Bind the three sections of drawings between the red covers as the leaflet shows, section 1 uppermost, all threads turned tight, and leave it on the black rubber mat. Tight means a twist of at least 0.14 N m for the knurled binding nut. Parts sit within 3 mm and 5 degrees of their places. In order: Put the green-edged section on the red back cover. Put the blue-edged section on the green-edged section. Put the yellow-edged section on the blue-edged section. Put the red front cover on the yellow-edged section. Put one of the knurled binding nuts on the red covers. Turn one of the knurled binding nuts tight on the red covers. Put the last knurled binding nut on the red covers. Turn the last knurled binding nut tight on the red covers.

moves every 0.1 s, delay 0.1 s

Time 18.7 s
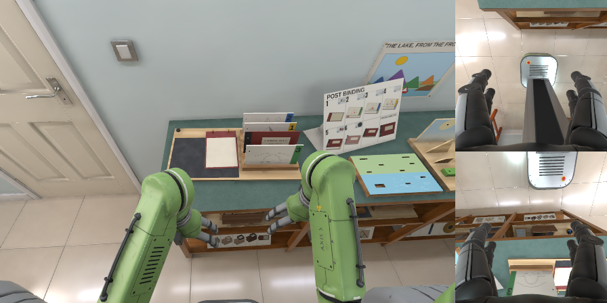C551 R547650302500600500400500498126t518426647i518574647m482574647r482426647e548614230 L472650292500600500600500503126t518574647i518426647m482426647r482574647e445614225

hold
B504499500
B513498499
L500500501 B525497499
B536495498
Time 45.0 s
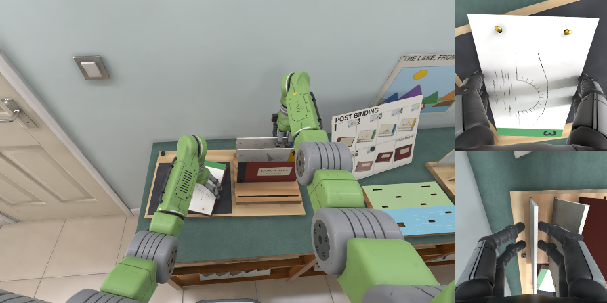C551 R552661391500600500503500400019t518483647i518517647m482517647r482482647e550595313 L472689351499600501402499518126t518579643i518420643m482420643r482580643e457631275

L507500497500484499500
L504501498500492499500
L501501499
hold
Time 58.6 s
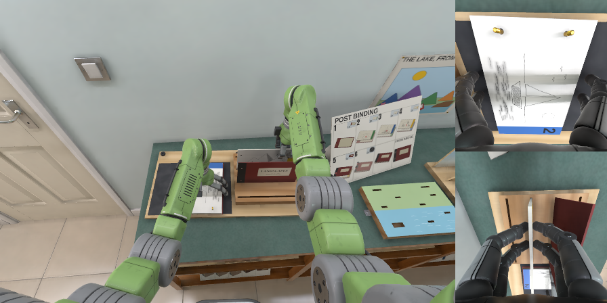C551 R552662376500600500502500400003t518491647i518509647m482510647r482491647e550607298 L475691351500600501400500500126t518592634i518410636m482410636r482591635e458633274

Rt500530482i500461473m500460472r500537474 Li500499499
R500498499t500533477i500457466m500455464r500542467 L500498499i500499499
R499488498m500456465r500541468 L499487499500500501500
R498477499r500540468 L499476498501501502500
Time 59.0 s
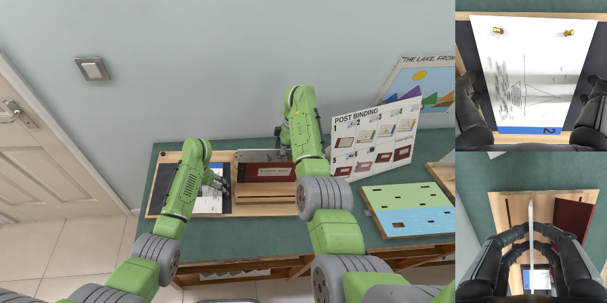C551 R552662376500600500502500400000t518494646i518508646m482508646r482493646e550607298 L475691351500600501400500500126t518593634i518408634m482407635r482593635e458633274

R489470498 L499474496506503507500
R477468497 L498479495510505514500
R463475497 L497484494512507518500
R453486497 L496487495512508518500
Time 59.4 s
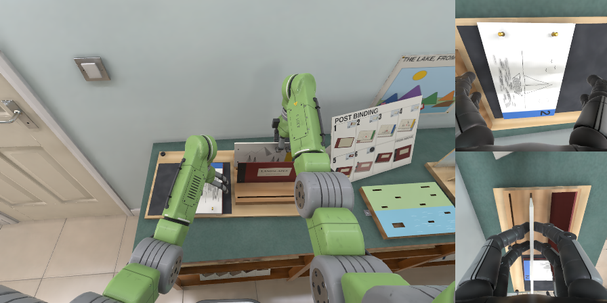C551 R545650375500600500502500400000t518494646i518508646m482507646r482493645e545601299 L474680350486598512401485504126t518593634i518408634m482407635r482593634e460634268

R448492497 L497488495512507518500
R448493498 L497488495513507518500
R449492498 L497488495513507518500m500500499
R449492496 L497488495513507518500
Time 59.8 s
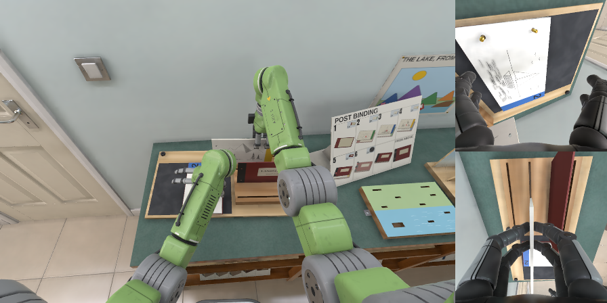C551 R526647375501600500502500400000t518494646i518508646m482507646r482493645e538599300 L472676349465589531409461510126t518593634i518408634m482407635r482593634e462636261

R449492496 L498488496513507518500
R449492497 L498488496513508519500
R450491496501498500500 L499488497513508519500
R452491495501495499500 L500488499513507518500m500498499
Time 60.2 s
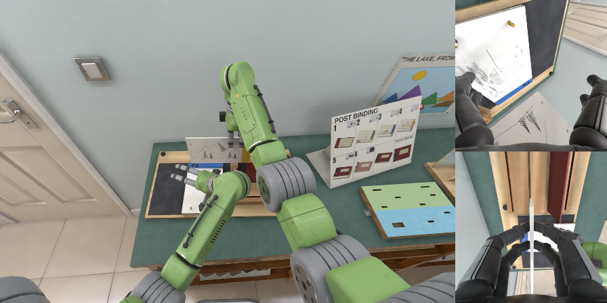C551 R503644374501600500502500400000t518494646i518508646m482507646r482493645e527596302 L471670348448568551424435509126t518593634i518408634m482409635r482593634e461639253

R464492494501490496500 L500488500513507518500
R479492494502486494500t500531479i500457466 L501488501513507518500
R489493494503484494500 L502487501513507518500
R493494494503484494500 L503486502513508518500
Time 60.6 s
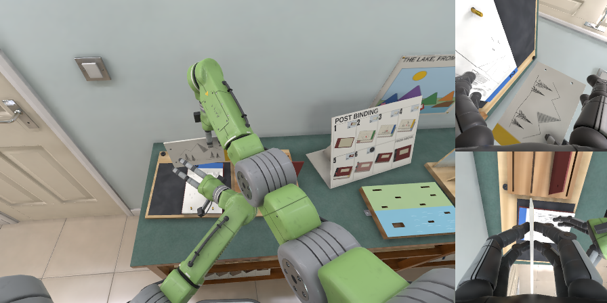C551 R487640372508600503519501402000t518494646i518508646m482507646r482493645e516590301 L471663349439537570448414500126t518593634i518408634m482407634r482593634e459642246

R494495493503484493500 L504487503513508518500
R494494494503484493500 L504487504513507517500
R494494494502485493500 L503489504510506514500
R494495494502486494500 L502492502507504510500
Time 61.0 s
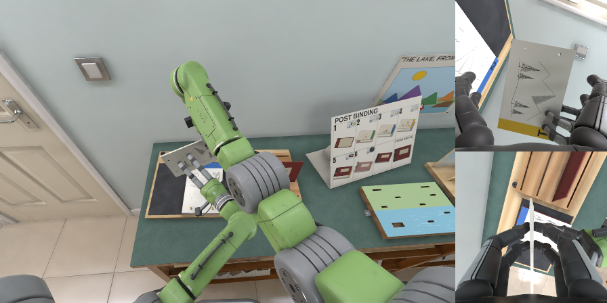C551 R485639370516598509540502408000t518494646i518508646m482507646r482493645e513590298 L472657351440510580469405489126t518593634i518408634m482407634r482593634e458643244

R495496495502489495500 L501496500504502505500
R497497496501492496500 L501499499
R499497497
hold
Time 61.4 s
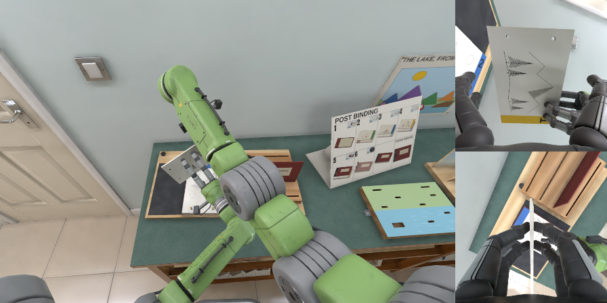C551 R483637369522596515555500417000t518494646i518508646m482507646r482493645e510589295 L473655352443500582477404484126t518593634i518408634m482407634r482593634e457644244

R501499499500500500500
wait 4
R501499499
hold
hold
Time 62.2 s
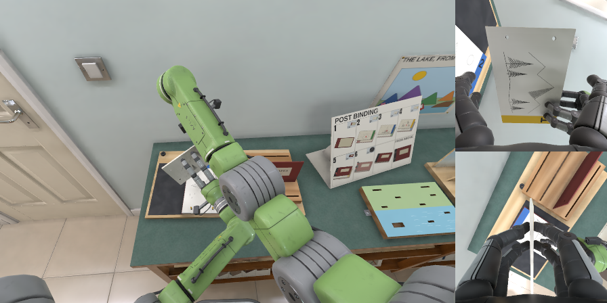C551 R483637369523596515556500417000t518494646i518508646m482507646r482493645e510589295 L473655352443500582477404484126t518593634i518408634m482407634r482593634e457644244

L496500509500501500500t500498501i500502502m500503502r500499500
L491500518501502500500t500496503i500505504m500506504r500496502
L489500520t500496503r500496503
L490500517500501500500t500497503i500506504m500504503r500495504
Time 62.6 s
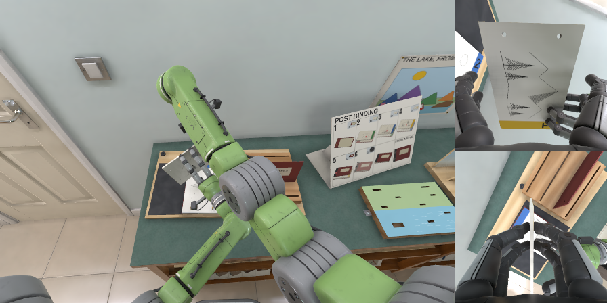C551 R483637369523596515556500417000t518494646i518508646m482507646r482493645e510589295 L470655357444499583477404484126t518590636i518411637m482411637r482591635e457644245

L494499509t500497503m500503503r500495504
Lt500497503
R501498498 Lt500497501i500506503m500505502r500494503
L501499499t500490505i500516507m500516507r500484507
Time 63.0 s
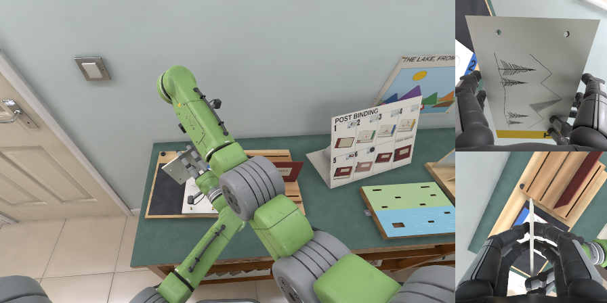C551 R483637369523596515556500417000t518494646i518508646m482507646r482493645e510589295 L468655361445499583477404484126t518586639i518415640m482414640r482586640e458643247

Lt500497502i500501501m500503502r500498502
Lt500498502i500496498m500496498r500502499
Lt500496502i500509504m500508504r500489505
Lt500487504i500525508m500525508r500474508
Lt500479506i500537509m500537509r500463509
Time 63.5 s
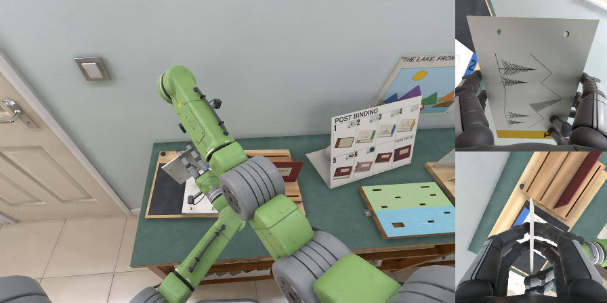C551 R483637369523596515556500417000t518494646i518508646m482507646r482493645e510589295 L468655361445499583477404484126t518582642i518418641m482418641r482582641e458643247

R501499498500499500500 Lm500534508
hold
hold
Rt500516491i500475486m500475486r500524486 L501499500
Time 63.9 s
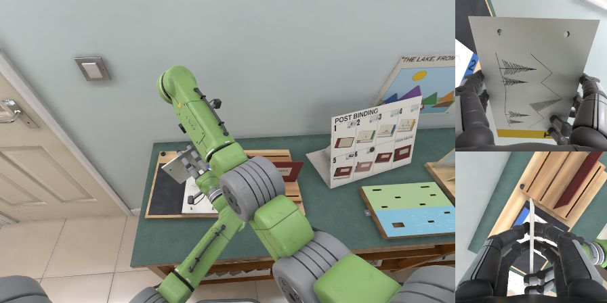C551 R483637369523596515557500418000t518494646i518508646m482507646r482493645e510589295 L468655361445499583477404484126t518580642i518421642m482421642r482580642e458643247

R502499499t499500500i500499500m500499500r500501500
Rt500499500i500501500m500501500r500499500 L502498500
R502499499t500499500i500501500m500501500 L502498500
R502499500t500499499i500501499m500501499r500499499 L502498500
R504498501t500498499i500502499m500502499r500499499 L502498500
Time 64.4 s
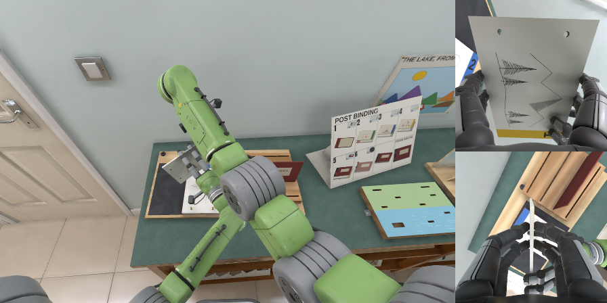C551 R483637369523596515557500418003t518491647i518511647m482509647r482490646e511589295 L469655361445499583477404484126t518580642i518421642m482421642r482580642e458643247

R510493505t500491500i500509500m500509500r500492500
R519487510t500488500i500512500m500512500r500487500
R528481517i500508501m500509501r500490501
R535478521t500496500m500505500r500495500
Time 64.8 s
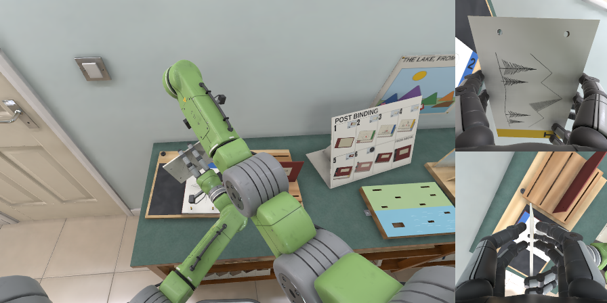C551 R489633373523596515557500418022t518481646i518519646m482518646r482481646e514586298 L469655362445499583477404484126t518580642i518421642m482421642r482580642e459643248

R541478520500502501500r500499501 L501500498498499497500
R544483514500505502500 L501501498495497495500
R541496500499510505500 L502501497492495492500
R538510486498515507500 L502502496490494490500
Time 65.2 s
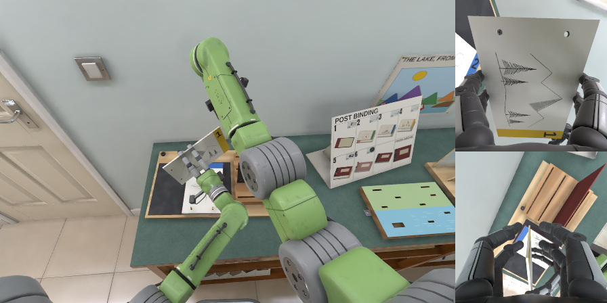C551 R504626380521597514554500416026t518479646i518521647m482521647r482479647e521582302 L469656361443505582474404487126t518580642i518421642m482421642r482580642e459643248

R538515479497517507500 L502503495489493489500
R537516478497517507500 L501504495488493488500
R536516478497517507500 L501503496488493488500
R537517478497516507500 L501503496488493488500
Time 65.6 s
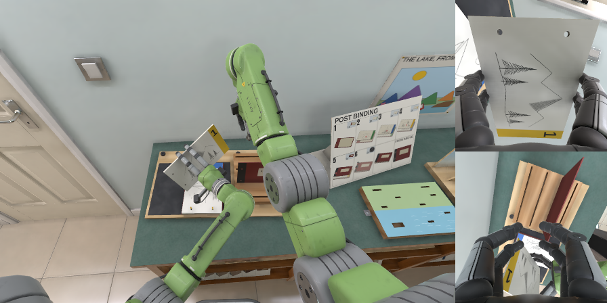C551 R520631373513599507532503405026t518479646i518521647m482521647r482479647e532590297 L469658359438527574459409500126t518580642i518421642m482421642r482580642e461641251

R540518479497515507500 L501504496489493488500i500533508r500464509
R542519479497514506500 L501504496489493488500
R542520480498511505500 L501504496488493488500
R541519482498507503500 L501503497488493488500
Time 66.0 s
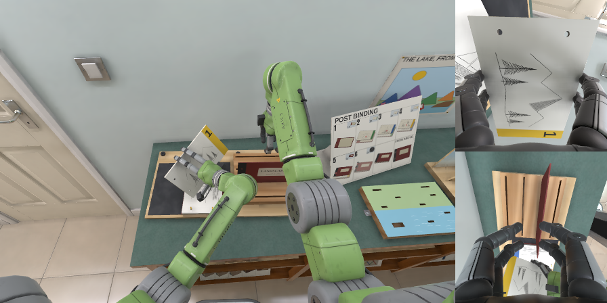C551 R538639364503600502510501400026t518479646i518521647m482521647r482479647e543598289 L470661358438550561443418510126t518580642i518421642m482421642r482580642e464638257

R533514486499504501500 L500504496488493488500
R522510491 L500505496489493487500
R510505495 L500506496489493487500
L500506497490493487500
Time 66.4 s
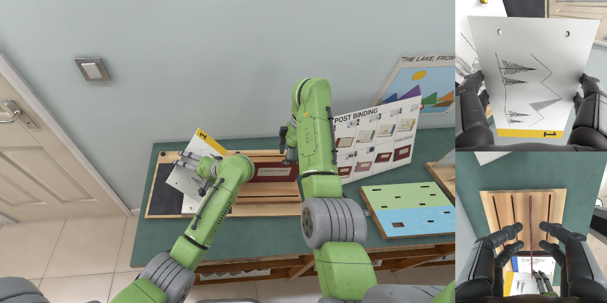C551 R552646359500600501502501400026t518479646i518521647m482521647r482479647e549604284 L470664356446573541426435517126t518580642i518421642m482421642r482580642e466633265

L501507497491493486500
R499499499 L501508496491493486500
L502509496492493486500
L503510496492493485500
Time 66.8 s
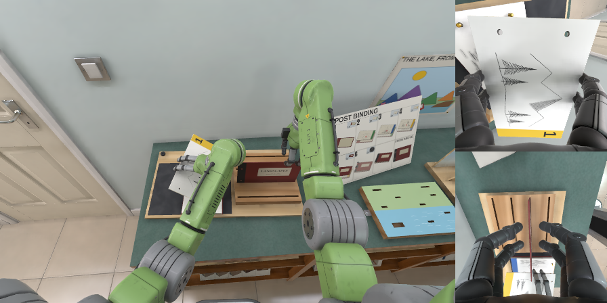C551 R553646358500600500502500400026t518479646i518521647m482521647r482479647e550604283 L471668354457586527414452516126t518580642i518421642m482421642r482580642e466631269

L503511496493493485500
L502511496494493485500
L502512496493493485500
L502512496493493485500
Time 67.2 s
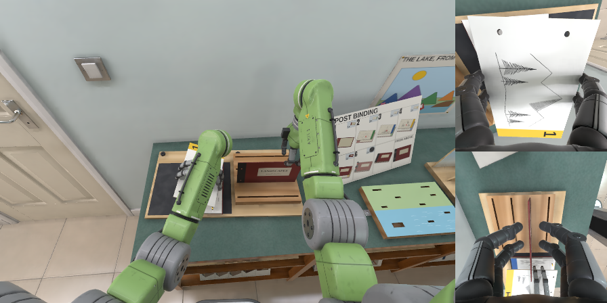C551 R553646358500600500502500400026t518479646i518521647m482521647r482479647e550604283 L474674352478597511403477510126t518580642i518421642m482421642r482580642e462630274

L503512496494493485500
L502514496495494486500
L501517497497496491500
L500518498498498496500
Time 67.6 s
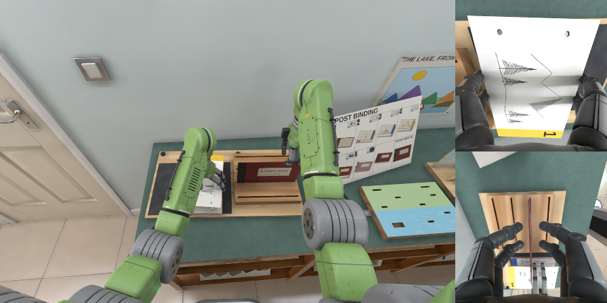C551 R553646358500600500502500400026t518479646i518521647m482521647r482479647e550604283 L475681351498600501400498501126t518580642i518421642m482421642r482580642e459631276

L500511498
L500502499
hold
hold
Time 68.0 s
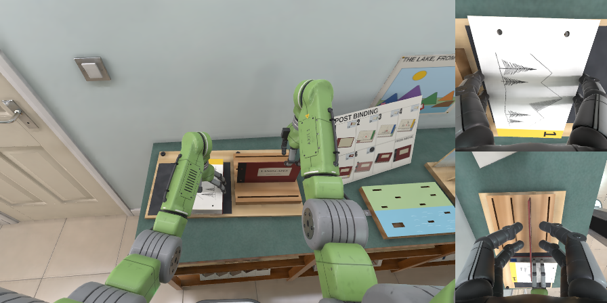C551 R553646358500600500502500400026t518479646i518521647m482521647r482479647e550604283 L476685351500600499400500500126t518580642i518421642m482421642r482580642e459632276

hold
hold
R499500499
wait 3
R499507499t500501500i500499500m500499500r500501500 L499500499501500500500
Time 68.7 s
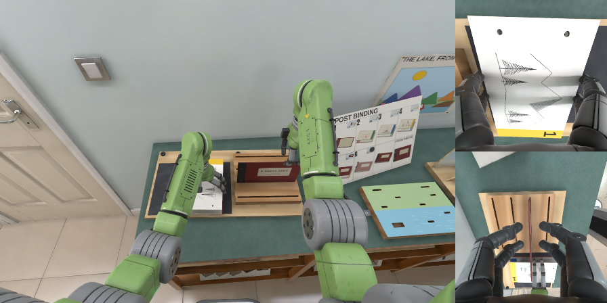C551 R553647358500600500502500400026t518479646i518521647m482521647r482479647e550604283 L476685351500600500400500500126t518580642i518421642m482421642r482580642e459632276

R499517499499500500500t500507498i500487496m500488496r500513496 L498501498502500500500
R500522499t500501500i500497500m500498500r500503500 L498502498
R500522499t500504499i500493498m500493498r500507498 L499502499
R500520499t500514495i500482492m500482493r500519492 L500503499m500532508r500463509
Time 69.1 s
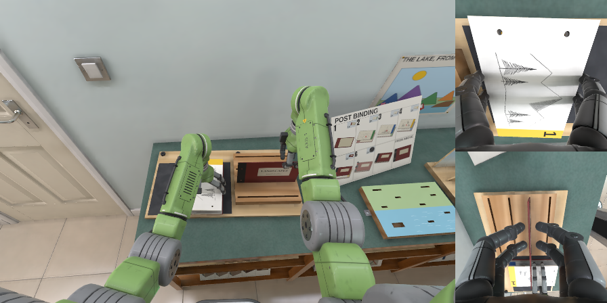C551 R553653359500600499502499400015t518483645i518514645m482515645r482486645e550608284 L475686350500600501400500500126t518580642i518421642m482421642r482580642e458633275

R499516499t501500500i500499500m500499500r500501500 L500503499
R499509499t500495502i500508503m500507503r500492503 L500504499
Rt500491504i500512505m500512505r500489504 L500505499
R500499499t500497502i500507502m500506502r500493502 L499506499
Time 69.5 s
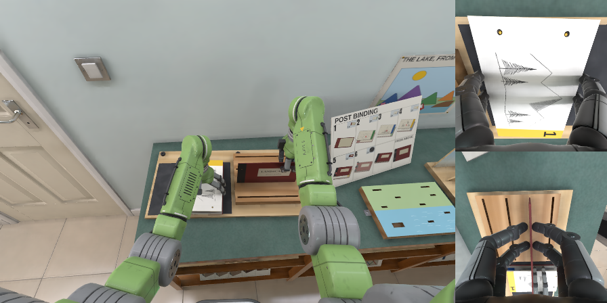C551 R552660359500600499502499400010t519485645i518512645m482512645r482488645e550612283 L475688350500600501400500500126t518580642i518421642m482421642r482580642e458633275

Ri500502501r500498501 L499505499
L500502499
L500500499
hold
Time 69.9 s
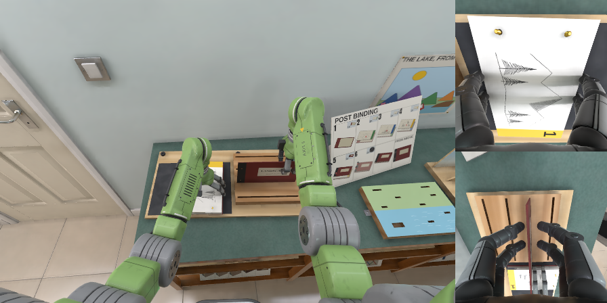C551 R553660359500600499502499400020t518482647i518518647m482518647r482482647e550612283 L475690350500600501400500500126t518580642i518421642m482421642r482580642e458634274

hold
Rt500506500i500494500m500495500r500506500 Lt500490504i500516506m500515506r500481507
L500500499t500501500i500500501m500500501r500500501
Rt500506499i500494499m500495500r500507499 Lt500501499i500499499m500499499r500501499
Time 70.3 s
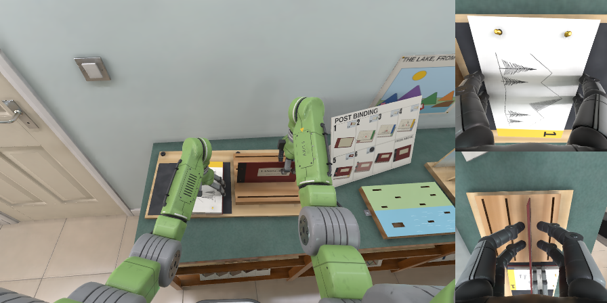C551 R553660359500600499502499400014t518485647i518515647m482516647r482485647e550612283 L475690351500600501400500500126t518580642i518420642m482420642r482581642e458634274

Rt500506499i500493499m500495500r500507499 Lt500501499i500499499m500499499r500501499
Rt500505500m500495500r500506500 Lt500501499i500499499m500499499r500501499
Rt500504500i500495500m500495500r500505500 Lt500502498i500498498m500498498r500502498
Ri500500499m500495500r500504500 Lt500511493i500490494m500490494r500510494
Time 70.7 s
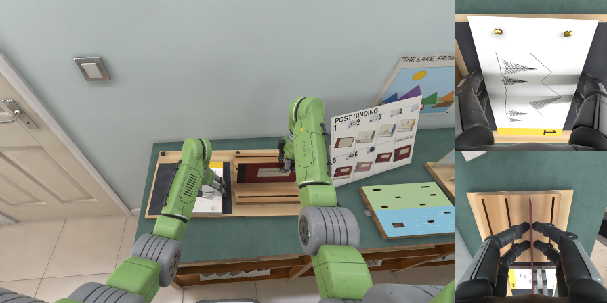C551 R553660359500600499502499400002t518492646i518509647m482511647r482492647e550612283 L475691350500600501400500500126t518582640i518418641m482418641r482583641e458634274

R500500499t500501499i500499499m500499499r500502499 Lt500514490i500484491m500485491r500515491
Rt500513494i500481491m500482491r500519490 Li500488493m500488493r500512493
Rt500524486i500465478m500466478r500534477 Li500494496r500506496
Rt500531478i500456465m500457465r500543464
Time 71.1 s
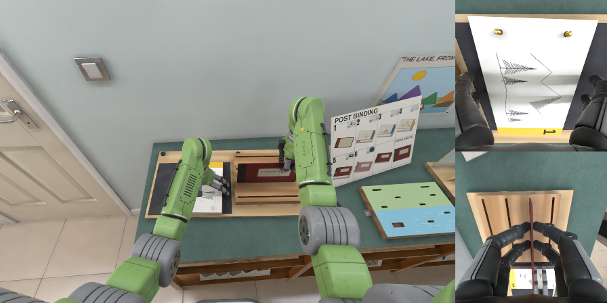C551 R553660359500600499502499400000t518494646i518508646m482508646r482494647e550612283 L475691351500600501400500500126t518596631i518404633m482405634r482596633e458634274

Ri500457466m500458466 Li500499499m500499499
R499492498r500542466 L499493499m500499499
R499479498t500529480m500458467 L498480498501500501500
R491471499 L495473495504502505500
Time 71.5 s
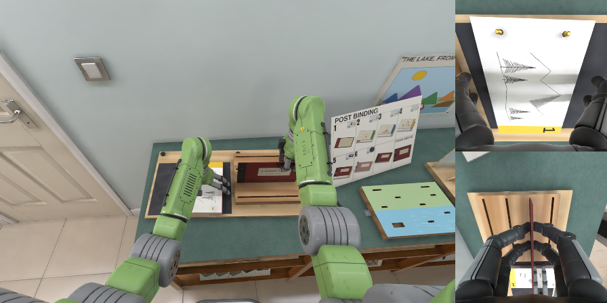C551 R553658359500600499502499400000t518495645i518507646m482507646r482495646e549611283 L475688350500600501400500500126t518597630i518403632m482403632r482598632e458634274

R477470498 L489474490508505511500
R462476497 L483477487511507516500
R451485497 L481479485512507518500
R446492498 L481482485513507519500
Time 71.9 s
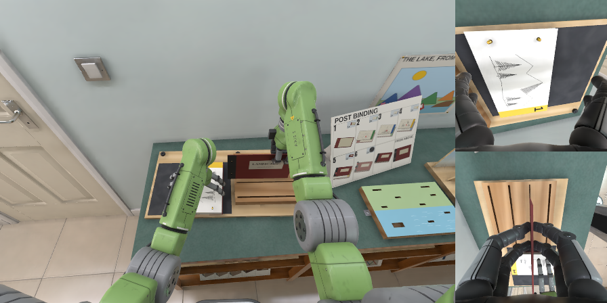C551 R537647358501600500502500400000t518495645i518507646m482507646r482495646e544605284 L468676346480596518403478507126t518597630i518403632m482403632r482598632e458636264

R445494498500500501500 L481483486513507519500
R444494498 L482483487512507519500
R445494498 L483483488512507519500
R446494498 L487484490513508519500
